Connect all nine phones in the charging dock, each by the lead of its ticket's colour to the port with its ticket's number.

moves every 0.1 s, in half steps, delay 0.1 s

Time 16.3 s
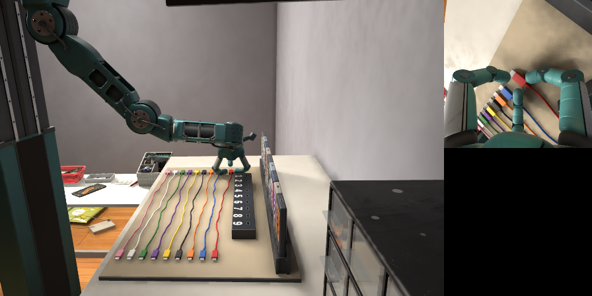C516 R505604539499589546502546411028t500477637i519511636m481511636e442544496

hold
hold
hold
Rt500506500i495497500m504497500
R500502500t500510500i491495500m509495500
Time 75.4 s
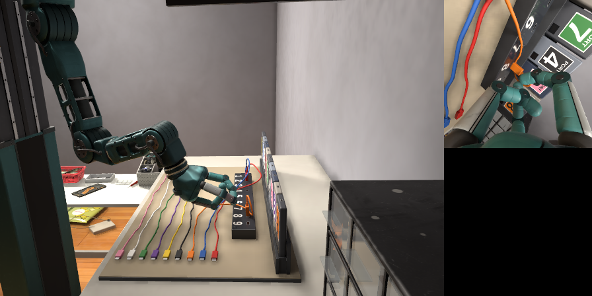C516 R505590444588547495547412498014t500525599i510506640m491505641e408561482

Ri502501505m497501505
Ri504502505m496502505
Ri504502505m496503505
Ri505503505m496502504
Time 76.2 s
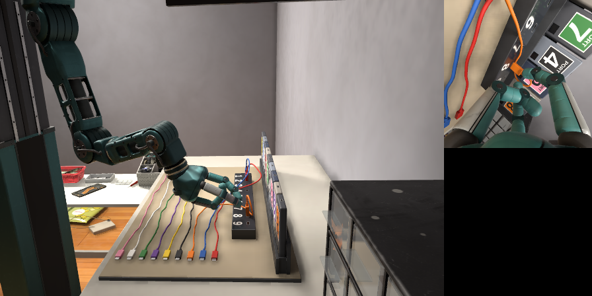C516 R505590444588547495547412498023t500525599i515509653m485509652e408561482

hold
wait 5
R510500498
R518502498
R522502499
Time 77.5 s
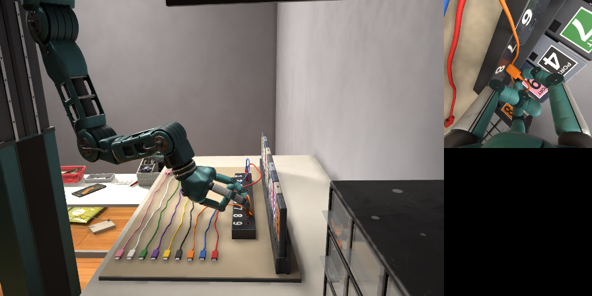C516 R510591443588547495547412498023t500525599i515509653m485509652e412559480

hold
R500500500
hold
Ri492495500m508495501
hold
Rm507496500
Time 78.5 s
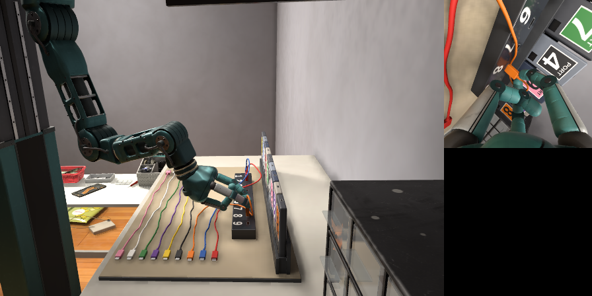C516 R511591443588547495547412498014t500525600i509505654m491505654e413559480

Ri490494493m510494494
Ri489494492m511494493
Ri488493492m512493492
hold
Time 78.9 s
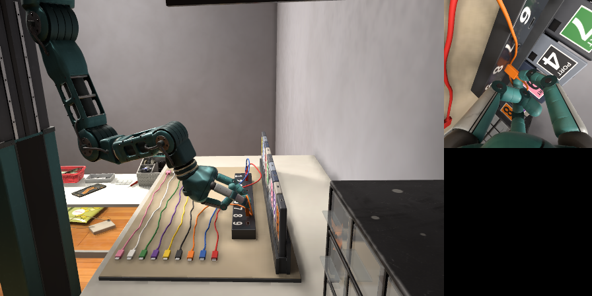C516 R511591443588547495547412498013t500525599i509505652m492505653e413559480

hold
R500500500
R502500502
R502504502
R502506502
R500508500
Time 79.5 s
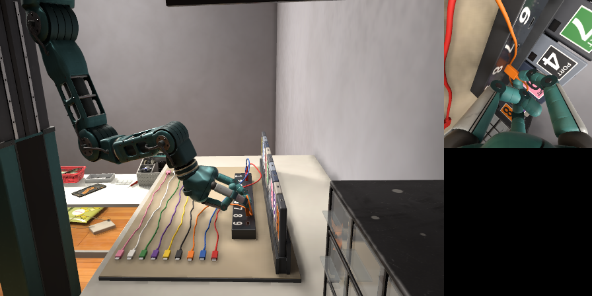C516 R511591443588547495547412498012t500525599i508505652m492505652e413559480

R500512500i498499500m501499500
R500514500m502499500
R498516500i496498500m503498500
Ri493496499m505497499
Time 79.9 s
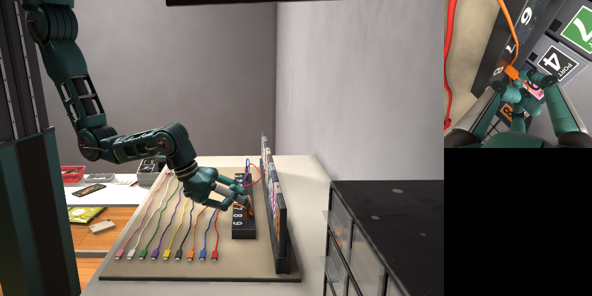C516 R511592443589546495546411498014t500525600i510506653m491505653e413559480

R498512500i491495497m507496497
R500506500i489494495m509495495
R500502500
hold
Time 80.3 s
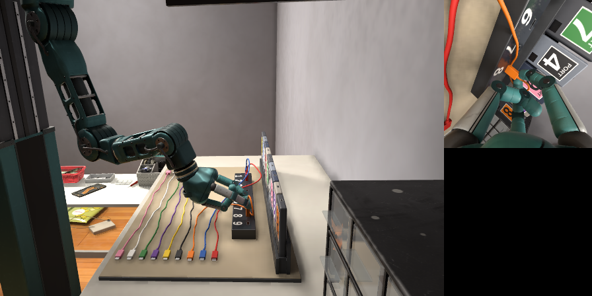C516 R511591443589546495546411498014t500525599i509505655m491505654e413559480

hold
Ri506504500m494504500
Ri510505500m490506500
Rm491505499
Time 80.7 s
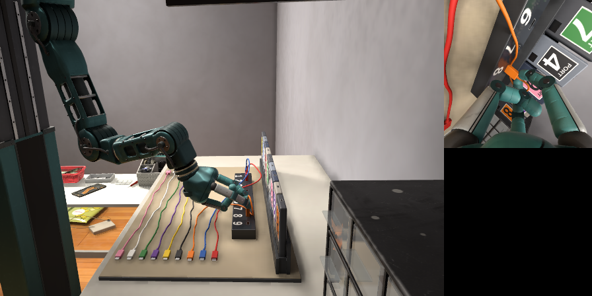C516 R511591443588547495547412498014t500525599i509505654m490506654e413559480

Ri508505500m494504500
Ri501501499m499500500
Ri498499499m502499500
hold
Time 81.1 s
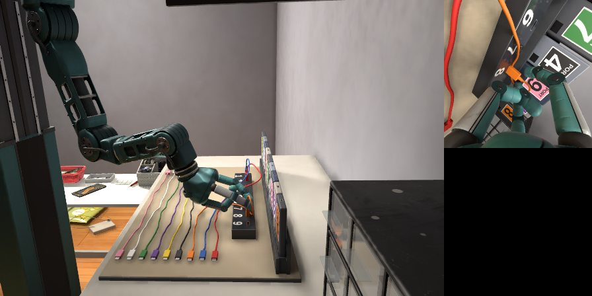C516 R511592443588547495547412498028t500525600i518511654m482510653e413559480

Ri498499499m502499499
hold
hold
R478494501
R458486503502502500500
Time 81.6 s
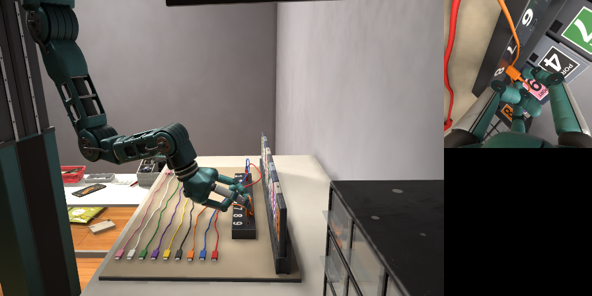C516 R511592443588547495547412498024t500525599i515509653m485509653e413559480

R459470511512510497500
R478454521523518493500
R498454527529524492500
R511464530531524491500
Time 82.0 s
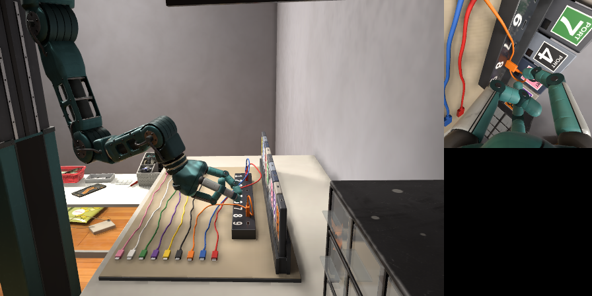C516 R504586445589545492544411488024t500525599i515509653m485509652e408561482

R517470533533522493500
R516474535534522497500
R514478538535522499500
R513482540535520501500
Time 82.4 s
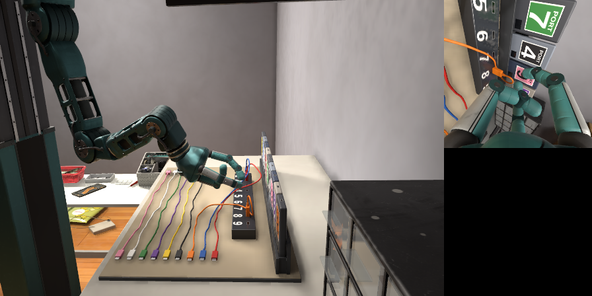C516 R507579452589544487536415461024t500525599i515509653m485509652e408561483

R513486542535520501500
R512488545535518503500
R508492547534518507500
R507494550535516509500
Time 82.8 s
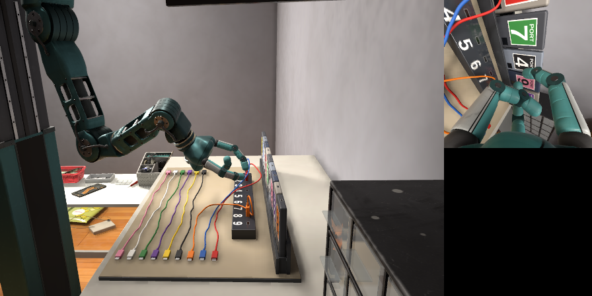C516 R509576459587547485530426440024t500525599i515509653m485509652e410561484

R505496552535516511500
R501498553536516513500
R500500555536514513500
R498502558534512515500
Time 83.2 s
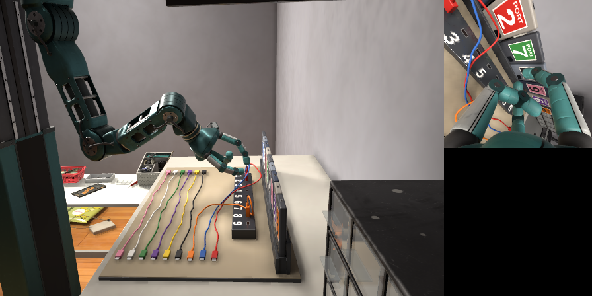C516 R511575470582556488525445420024t500525599i515509653m485509652e412560486

R495504560534512517500
R491504561533512519500
R487506564533510521500
R485506565532508524500
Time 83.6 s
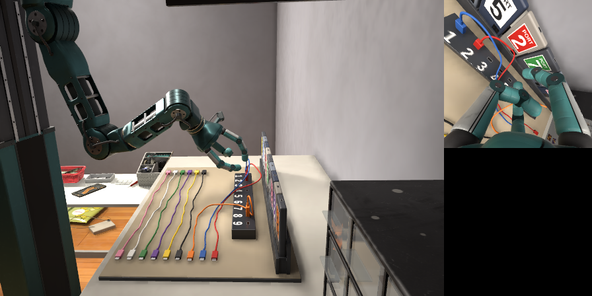C516 R510577483573568496521472406024t500525599i515509653m485509652e414560487

R483508565530508526500
R479506566530508526500
R477506566530506526500
R474506567529506529500
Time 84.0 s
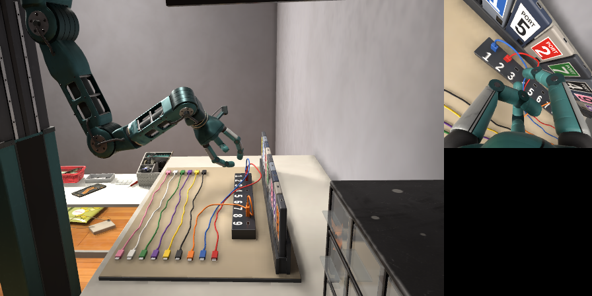C516 R506578497561579508517497402024t500525599i515509653m485509652e416559489

R472508568527504531500
R469508566525504531500
R467510564523502532500
R463510563523502532500
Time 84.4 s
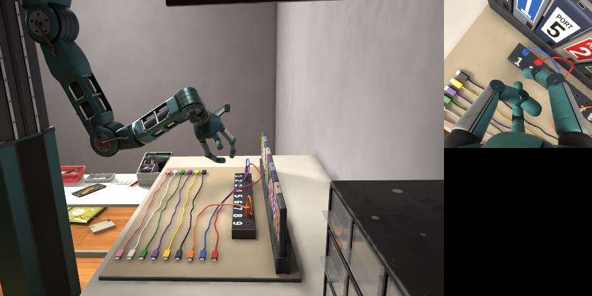C516 R500580512544587522512519403024t500525599i515509653m485509652e417559491

R461512564522502534500
R458514562522502536500
R456522561520500537500
R455534557518500535500
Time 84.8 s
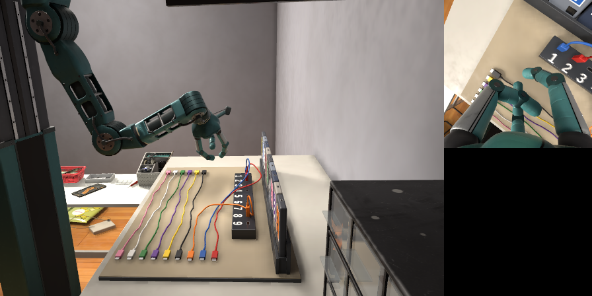C516 R492582525523591536504536407024t500525599i515509653m485509652e417559493

R459554546512500528500
R464564530509500521500
R477548515
R491520504503500503500
